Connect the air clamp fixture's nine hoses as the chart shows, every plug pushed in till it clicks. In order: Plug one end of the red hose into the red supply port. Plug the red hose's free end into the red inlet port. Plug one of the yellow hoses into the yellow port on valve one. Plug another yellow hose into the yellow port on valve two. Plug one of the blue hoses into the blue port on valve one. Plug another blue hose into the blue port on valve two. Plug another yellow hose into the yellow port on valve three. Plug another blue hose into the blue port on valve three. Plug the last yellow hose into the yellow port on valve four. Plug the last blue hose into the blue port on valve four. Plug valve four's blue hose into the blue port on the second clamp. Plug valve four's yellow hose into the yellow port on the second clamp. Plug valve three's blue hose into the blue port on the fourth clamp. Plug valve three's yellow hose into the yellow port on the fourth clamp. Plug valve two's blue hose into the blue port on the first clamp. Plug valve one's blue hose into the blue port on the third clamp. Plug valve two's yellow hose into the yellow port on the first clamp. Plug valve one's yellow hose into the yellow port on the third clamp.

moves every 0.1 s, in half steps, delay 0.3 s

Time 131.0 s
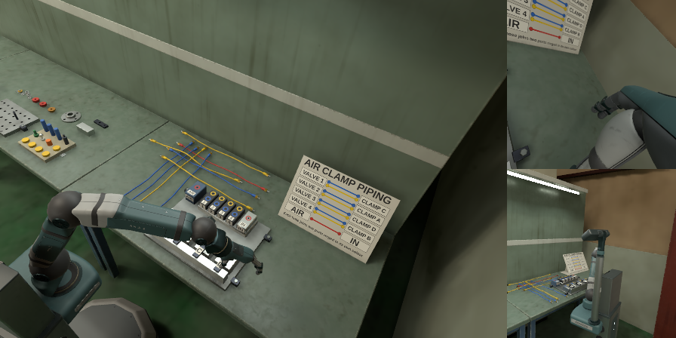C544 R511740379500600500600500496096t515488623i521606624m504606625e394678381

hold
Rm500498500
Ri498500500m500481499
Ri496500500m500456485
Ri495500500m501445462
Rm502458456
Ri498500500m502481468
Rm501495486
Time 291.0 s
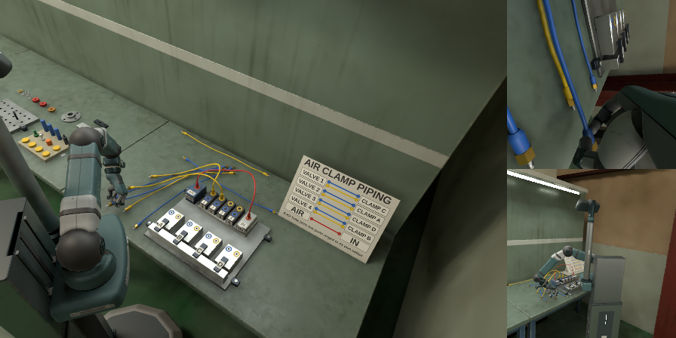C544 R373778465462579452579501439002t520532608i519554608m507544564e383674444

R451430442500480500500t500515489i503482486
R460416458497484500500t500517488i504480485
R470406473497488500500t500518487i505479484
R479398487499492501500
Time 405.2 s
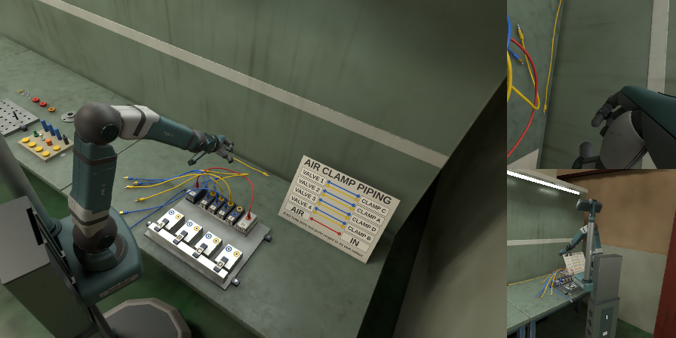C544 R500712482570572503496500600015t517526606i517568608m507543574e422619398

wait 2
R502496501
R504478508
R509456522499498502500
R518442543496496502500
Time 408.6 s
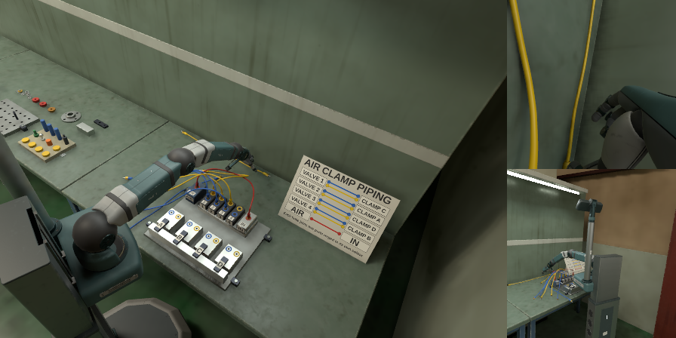C544 R526780542564577500484513598044t515506620i515587621m507543574e455694449

R500502500
R498516499
R497532498
R497534498
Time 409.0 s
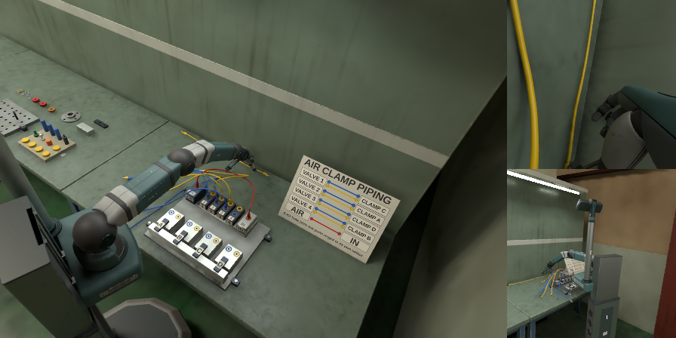C544 R526780542564577500484513598044t515506620i515587621m507543574e455694449

R496528495
R487516481
R477504463
R472502454
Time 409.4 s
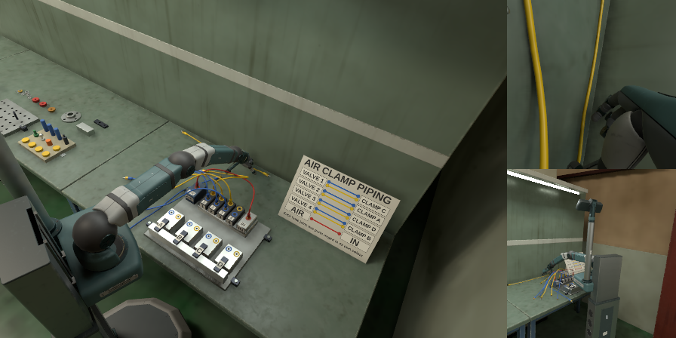C544 R525785542564577500484513598044t515506620i515587621m507543574e455698450

R473500453
R473500453
R474498454
R480484463
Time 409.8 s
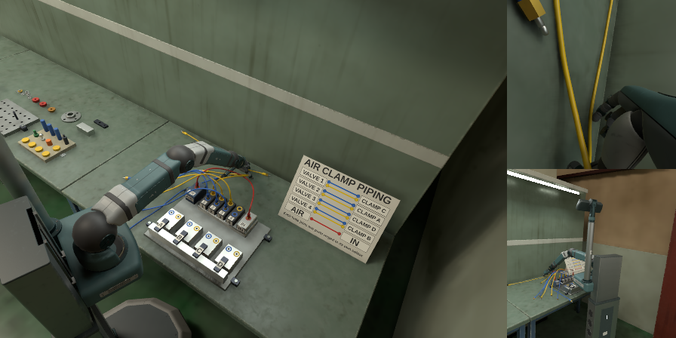C544 R521787535564577501484513598044t515506620i515587621m507543574e454689449

R488468476
R496460489
R501462498
R502478501
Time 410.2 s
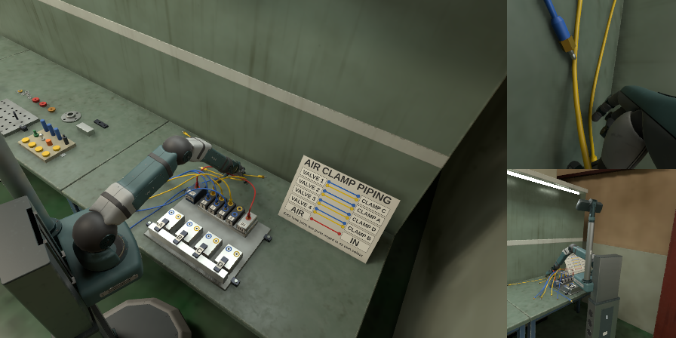C544 R515786526564577500484513598044t515507620i515587621m507543574e453677447

R502492501
hold
hold
hold
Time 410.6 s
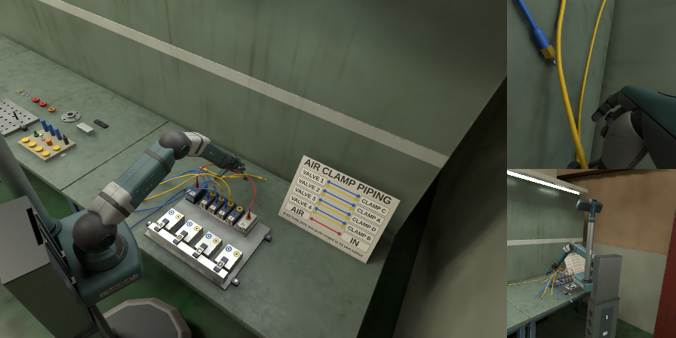C544 R515779525564577500484513598044t515507620i515587621m507543574e452671445

hold
R509484502502504501500t501506494i501488487
R522470501504510505500t501512486i501488486
R540482500508516509500t501511487i501491489
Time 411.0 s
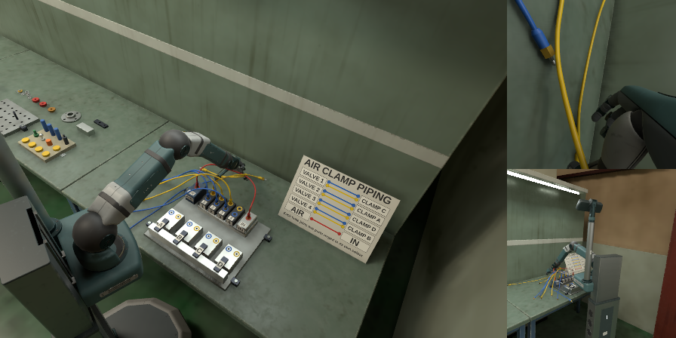C544 R515779525564577500484513598044t515507620i515587621m507543574e452671445

R557504500512522511500t501508492i501493497
R560516499512524511500t501507497
R554514500512522511500t501504500i501495500
R542510501510516507500t500502500
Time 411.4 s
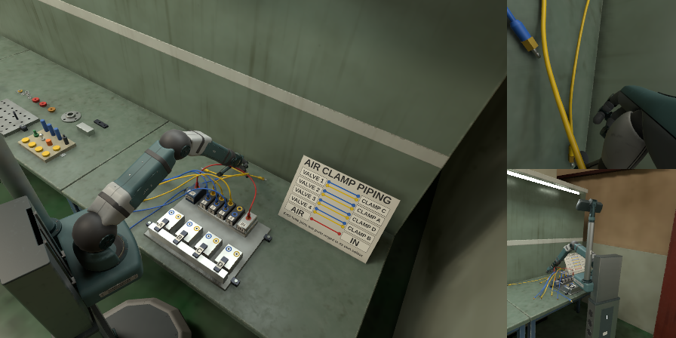C544 R518775525562579498489511599029t516516612i516575609m507543574e454671444

R528508499506512505500
R514504498t500502500
Rt500501499i500497499
R499498502500500500500t501502500i500499500
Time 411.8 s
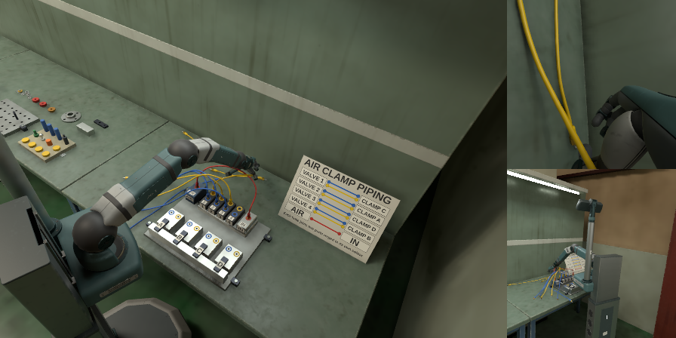C544 R530778525554584495505502600018t517523607i517569608m507543574e459680443

hold
Rt500501500i500501500
hold
R502504504
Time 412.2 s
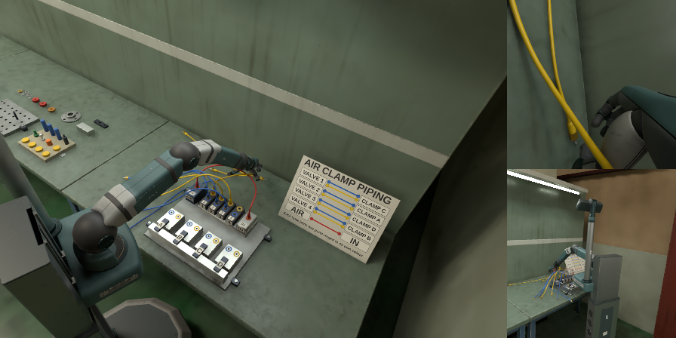C544 R533779524553585495509500600016t517524606i517567608m507543574e460681443

R508516513
R513524519
R513522522
R510516517501498498500
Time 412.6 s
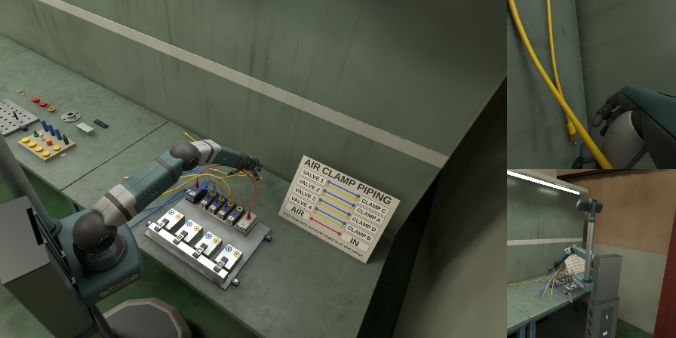C544 R533779525553585495509500600015t517526606i517568608m507543574e460682443

R506508509
hold
hold
hold
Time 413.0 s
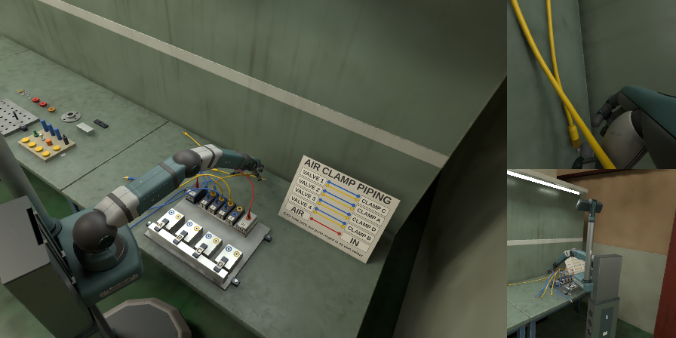C544 R536784529553585495509500600015t517526606i517568607m507543574e461691445

hold
hold
R498518499
R498536499
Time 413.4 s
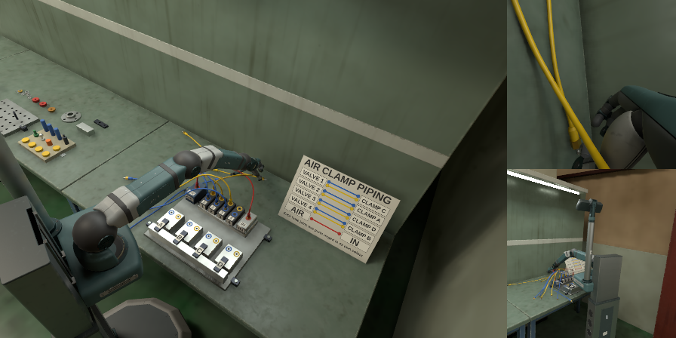C544 R536784529553585496508500600015t517526606i517568607m507543574e461692445

R500538500
R500528500
R500516500
hold
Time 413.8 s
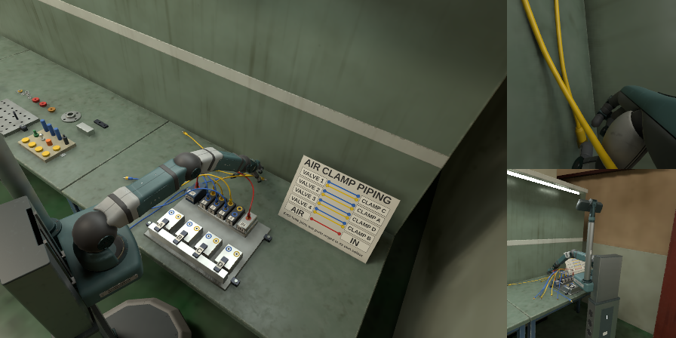C544 R536788529553585495508500600015t517526606i517568607m507543574e461695445

hold
Ri500501501
Rt501505500i500496501
hold
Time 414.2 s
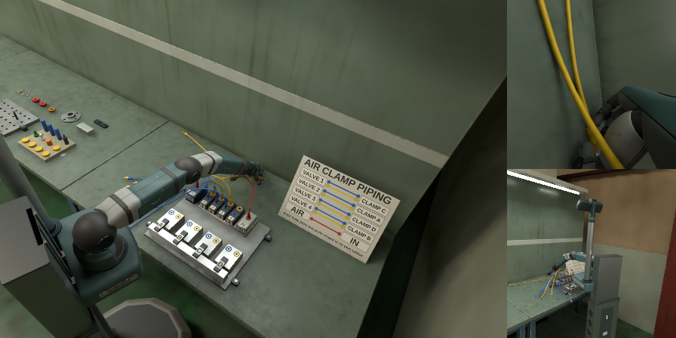C544 R536791529553585496508500600015t517526606i517568607m507543574e461699445

R500504497
R501506496499500502500i500495500
Rt500501500
Ri501495500
